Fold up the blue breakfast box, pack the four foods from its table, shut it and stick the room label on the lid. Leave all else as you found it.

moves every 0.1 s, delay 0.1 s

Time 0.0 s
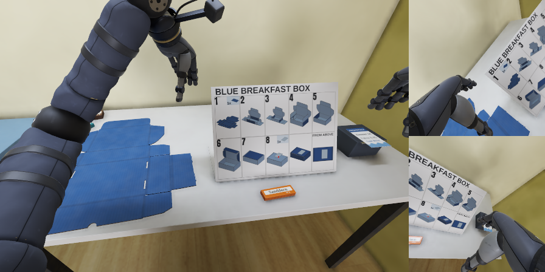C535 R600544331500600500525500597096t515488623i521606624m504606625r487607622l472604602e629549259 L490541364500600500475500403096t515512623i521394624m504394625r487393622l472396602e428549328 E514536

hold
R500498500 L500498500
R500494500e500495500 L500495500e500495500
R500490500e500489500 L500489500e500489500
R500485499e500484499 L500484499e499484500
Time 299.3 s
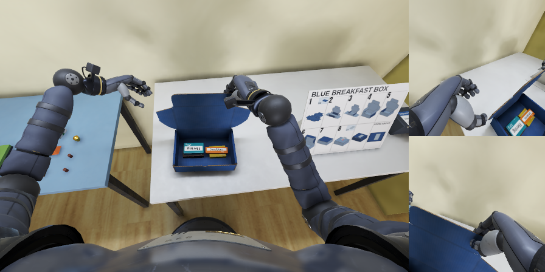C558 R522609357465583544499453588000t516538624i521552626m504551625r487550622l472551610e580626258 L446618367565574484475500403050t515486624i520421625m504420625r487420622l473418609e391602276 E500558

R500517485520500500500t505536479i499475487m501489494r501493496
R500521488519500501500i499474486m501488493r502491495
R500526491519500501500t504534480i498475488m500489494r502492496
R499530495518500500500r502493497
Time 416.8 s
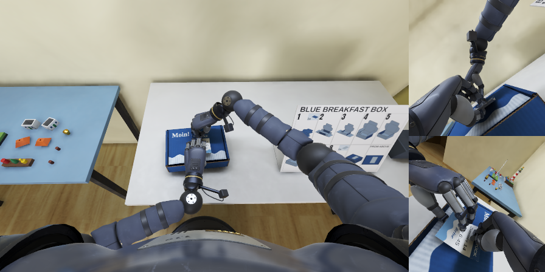C558 R498659347495599490400495499000t514557618i521545623m504545621r488548620l473553610e575606297 L497653331506572570494570429029t516477623i520433625m504432625r488432621l472430610e420628244 E500558

L483496496494500501500t500506500i500496500m500496500r500496500l500496500
L481497496497500500500t499505500i500497500r500497500
L480497496498500500500t498504500i500498500r500498500
L480497497498500500500t497503500e480491498
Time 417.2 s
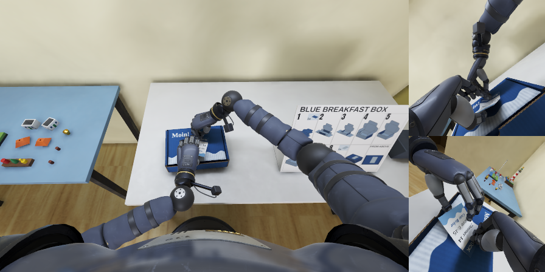C558 R498659347495599490400495499000t514557618i521545623m504545622r488547620l473553610e575606297 L490652330506575565494566425038t516482623i521429625m504429625r488428622l472426610e413626242 E500558

L481497498498500500500t499499501e481491500
L488499501t500496501
hold
hold
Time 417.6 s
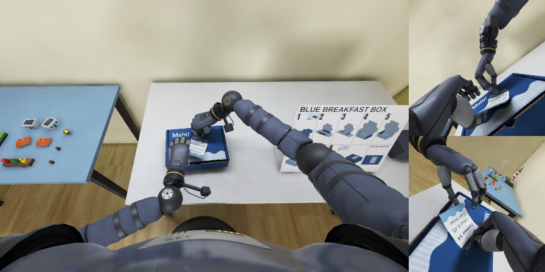C558 R498659348495599490400495499000t514557618i521545623m504545622r488547620l473553610e576606297 L484651329506576564494565424037t515480624i521429625m504429625r488428622l472426610e408623242 E500558

Lt500499500
hold
hold
L500501502
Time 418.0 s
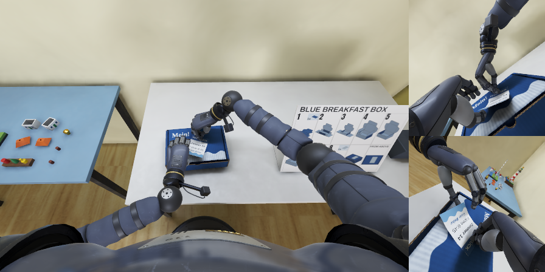C558 R498659348495599490400495499000t514557618i521545623m504545622r488547620l473553610e575606297 L484651329506576564494565424035t515479624i521429625m504429625r488428622l472426610e408623242 E500558

L500502502
hold
L500501502
hold
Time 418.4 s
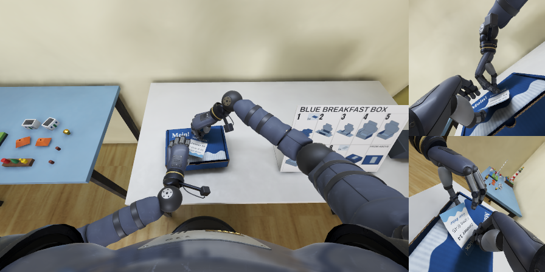C558 R498659348495599490400495499000t514557618i521545623m504545622r488547620l473553610e575606297 L484651330506576564494565424035t515479624i521429625m504429625r488428622l472426610e408623243 E500558

hold
L500501500505503499500t500498500r500501500
L500502499510507498500t500493499i500503500m500501500r500502500l500502500
L500503498512508498500t500498500i500501500m500500501
L500503498512508497500t500493499i500504500m500502500r500502500l500502500
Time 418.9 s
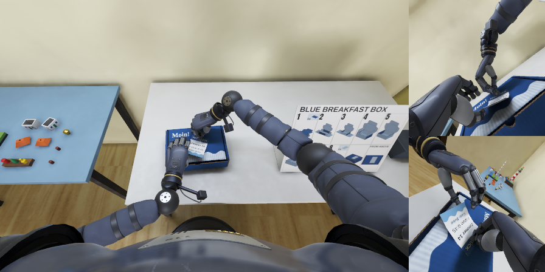C558 R498659348495599490400495499000t514557618i521545623m504545621r488547620l473553610e575606297 L485651329514566574489575435030t515475624i521430625m504429625r488430622l472428610e405622242 E500558

L500503499512508497500t500501500i500500501m499500500
L501503499512508498500t500495499i500503499m500502499r500502500l500502500
L501503499512508498500t500501501i500501500m500503500
L500503500511508498500t500497500i500504499m500501500
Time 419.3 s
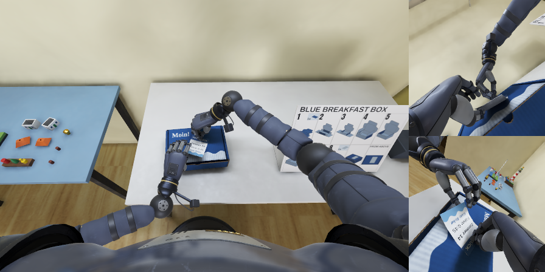C558 R498659348495599490400495499000t514557618i521545623m504545621r488547620l473553610e575606297 L485652328525552582485585450025t515472623i521433625m504431625r488432622l472430610e402620244 E500558

L500502500506505498500t501490498i500507499m500503500
L500501501t500499500i500501500m500501500
L500501501500500500500t499505501i500497501
Lt499503502i500500501m500503501r500504500l500504500
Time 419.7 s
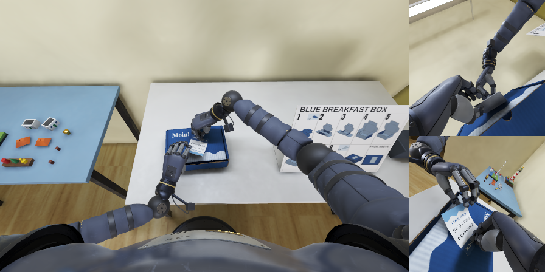C558 R498659348495599490400495499000t514557618i521545623m504544621r488547620l473553610e575606297 L485652328529547583485588456021t515470624i521435625m504433625r488432622l472430610e401619246 E500558

Lt500499500i500501500m500501500r500505500
Lt501490498i500505499m500502499
Lt500498500i500501500m500501500
Lt500493498i500504499m500503499
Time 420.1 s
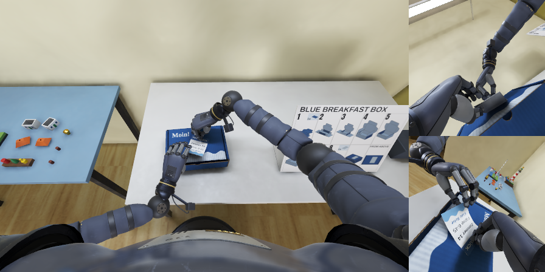C558 R498659348495599490400495499000t514557618i521545623m504544621r488547620l473553610e575606297 L485652328529547583485588456014t516465623i521438625m504435625r488437622l472434610e401619246 E500558

Lt499504501i500499500m500502500
Lt500499500i500501500m500501500r500504500l501505500
Lt500502501i500500501m500502501r500503500
Lt500499501i500503501m500504501r500503500
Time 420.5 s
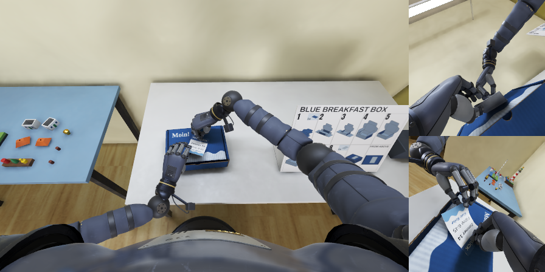C558 R498659348495599490400495499000t514557618i521545623m504544621r488547620l473553610e575606297 L485652328529547583485588456013t515466624i521439625m504437625r488439622l473438610e401619246 E500558

Lt500501500i500499500m500499500
Lt501491498i500504499m500502499
Lt500501500i500501500m500501500
Lt500495498i500504499m500503499
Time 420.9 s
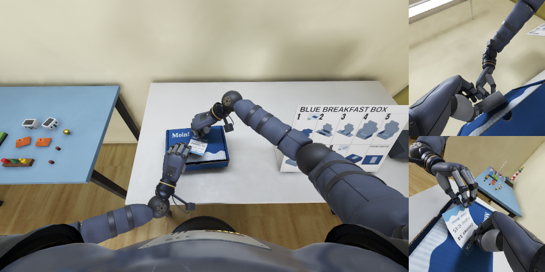C558 R498659348495599490400495499000t514557618i521545623m504544621r488547620l473553610e575606297 L485652328529547583485588456006t516462623i521441625m504440625r488441622l473439610e401619246 E500558

Lt501490497i500507498m500504499
Lt500500501i500502500m500503500r500503500l500504500
Lt499503502i500501501m500503501r500505500l500506500
Lt500504501i500498500m500499500r500505500
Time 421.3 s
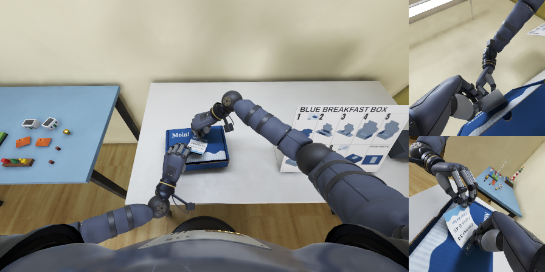C558 R498659348495599490400495499000t514557618i521545623m504544621r488547620l473553610e575606297 L485652328529547583485588456002t515461624i521444625m504443625r488443622l473442610e401619246 E500558

Lt501492497i500505498m500502499r500505500l500504500
Lt502484494i499508497m500504498
Lt499500502i500501502m500504501r500503500l500502500
Lt500503501i500498501m500499501r500499500l500500499
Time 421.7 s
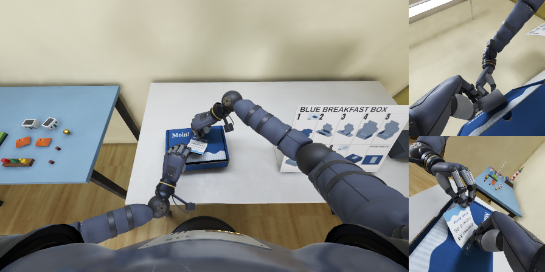C558 R498659348495599490400495499000t514557618i521545623m504544621r488547620l473553610e575606297 L485652328529547583485588456000t516458623i521445625m504445625r488448622l473446610e401619246 E500558

Lt500495498i500503498m500500499r500499500
Lt501486493i500507496m500502497l500499500
hold
Lt502487495i499508497m501505499r500501500l500501500
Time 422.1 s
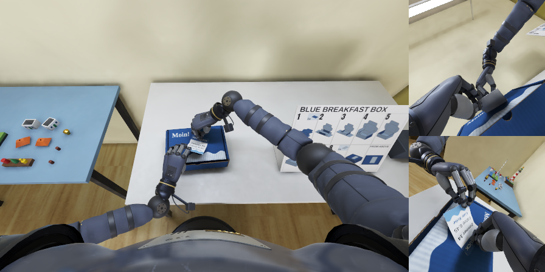C558 R498659348495599490400495499000t514557618i521545623m504544621r488547620l473553610e575606297 L485652328529547583485588456000t516456622i521446624m504444624r488447622l472446609e401619246 E500558

Lm501505499
hold
Lt501488495i500509497r500501500
Lm500505498
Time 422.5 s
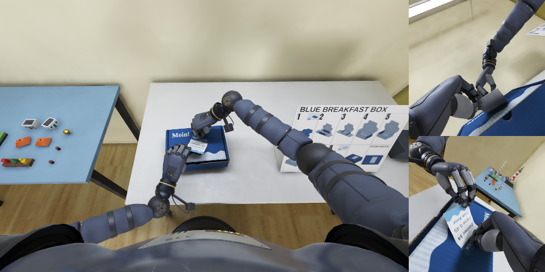C558 R498659348495599490400495499000t514557618i521545623m504544621r488547620l473553610e575606297 L485652328529547583485588456000t516456622i521446625m505445625r488448622l472447609e401619246 E500558

hold
L501501502t501487495i499509496r500501500l500501500
R506507500
R518499501498504499500
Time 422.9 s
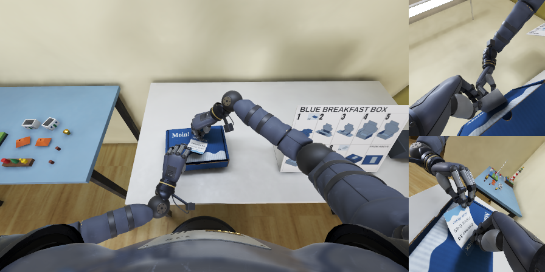C558 R499659347495599490400495499000t514557618i521545623m504544621r488550621l473553610e576606297 L486652328529547583485588456000t516456623i521446625m504445625r488450622l472448609e401619246 E500558

R532492503498509498500
R540493505499511499500
R540499505499511499500
R526507503
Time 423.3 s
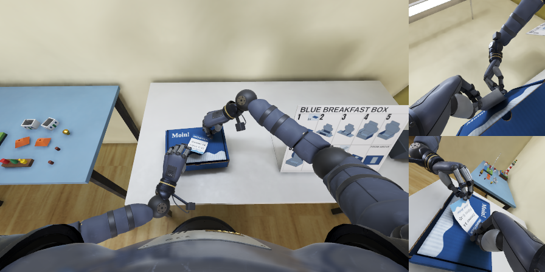C558 R513657348496599489401497514000t514557618i521545623m504544621r487551622l473553610e587605291 L485652328529547583484588455000t516456623i521446625m504445625r488450622l472448609e400619246 E500558

R510510501 L499499500
R501507501 L499496503
R502506500500501499500 L500492506
L502490507
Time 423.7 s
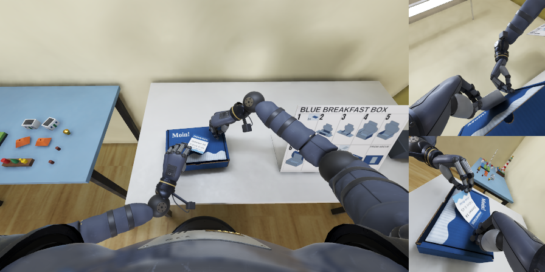C558 R516659349495599490401497515000t514557618i521545623m504544621r488549621l473553610e589605291 L486650329529547583485588456000t516456623i521446625m504445625r488450622l472448609e401619246 E500558

L503489507
L503490508
L501491508
L501491507501501500500
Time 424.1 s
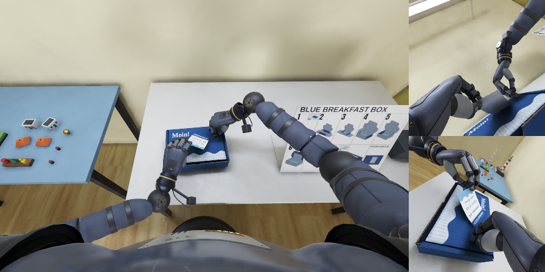C558 R516659349495599490401497515000t514557618i521545623m504544621r488550621l473553610e589605291 L486645332529547583485588456000t516456623i521446625m504445625r488450622l472448609e401619247 E500558

L502492507
L502492507501500499500
L502492507
hold
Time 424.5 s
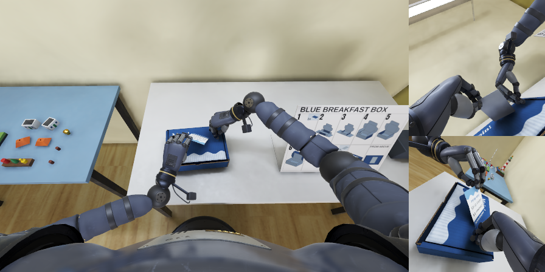C558 R516659349495599490401497515000t514557618i521545623m504544621r488550621l473553610e589605291 L487641335530545584485589457000t516456623i521446625m504445625r488450622l472448609e400618249 E500558

Rr500501501 L501499502
hold
hold
hold
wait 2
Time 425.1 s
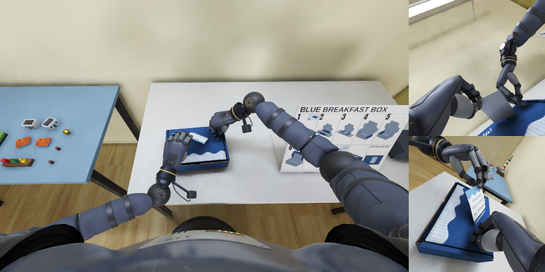C558 R516659349495599490401497515000t514557618i521545623m504544621r488550621l473553610e589605291 L487641335530545584485589457000t516456623i521446625m504445625r488450622l472448609e401618249 E500558

hold
L501496501500500499500
R503503500 L501492501500500497500t502487495m500506497
R508492500498505499500 L500491501500500497500
R514479500498511499500e520491496 L501491502501499497500
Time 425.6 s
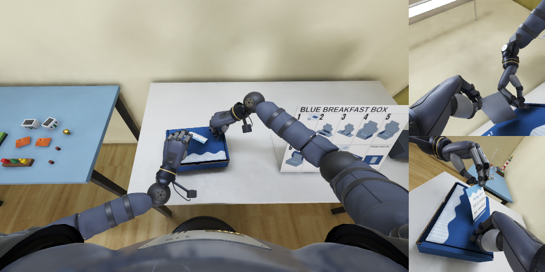C558 R517658349496599489402498518000t514557618i521545623m504544621r488551622l473553610e591605290 L487638335531545584488589457000t516456623i521446625m504446625r488450622l472448609e400618249 E500558

R516474500499514499500 L506493500500493497500
R516477499499514498500 L509496498500487498500
R516480499499514498500 L510498498499485499500
R515482500500513499500 L510499499499485499500
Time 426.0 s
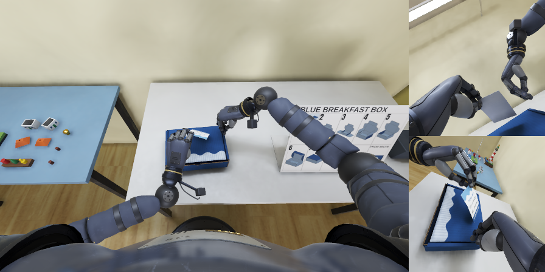C558 R524647349496599489408501539000t514557618i521545623m504544621r488551622l473553610e600601287 L490636335519544588498590456000t516456623i521446625m504446625r488450622l472448609e409624245 E500558

R509489500500508499500 L510500499499485498500
L510499499499484498500
L510499499499484499500
L510499500499486499500
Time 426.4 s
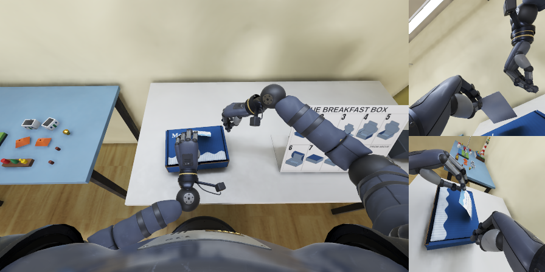C558 R527644349496599489411501546000t514557618i521545623m504544621r488551622l473553610e603600285 L493636335499545589511589455000t516456623i521446625m504446625r488450622l472448609e426630241 E500558

L506499500499492499500
hold
hold
L499500500500500500500
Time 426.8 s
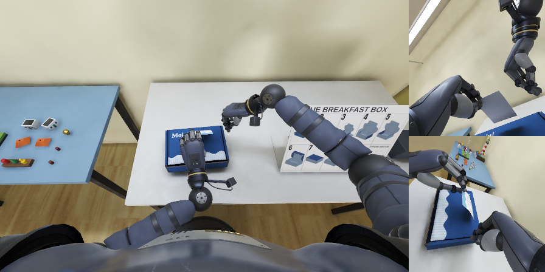C558 R527644349496599489411501545000t514557618i521545623m504544621r488551622l473553610e603600285 L495636335493546589515588455000t516456623i521446625m504446625r488450622l472448609e432631240 E500558

hold
hold
R501500500 L500506500500498499500
L499511500500497498500
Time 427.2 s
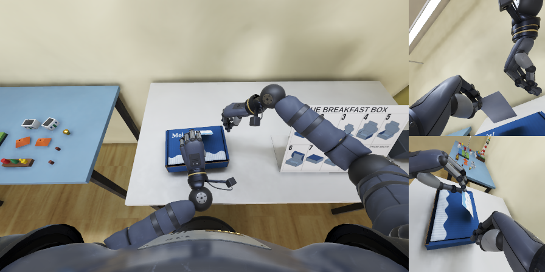C558 R527644349496599489411501545000t514557618i521545623m504544621r488551622l473553610e603600285 L495637335492546588516588456000t516456623i521446625m504446625r488450622l472448609e432631240 E500558

L498512499500497499500
L498512498500497499500
L499512496
L500511494
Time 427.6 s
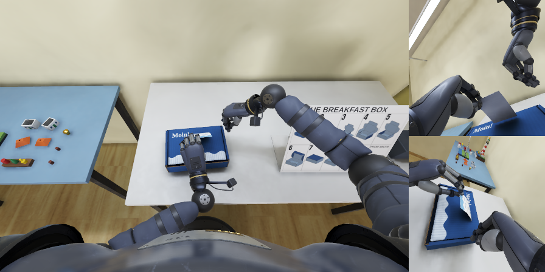C558 R527644349496599489411501545000t514557618i521545623m504544621r488551622l473553610e603600285 L494642334489546588519588456000t516456623i521446625m504446625r488450622l472448609e434631239 E500558

L501511493
L501511493
L501511493
L501511493499500500500
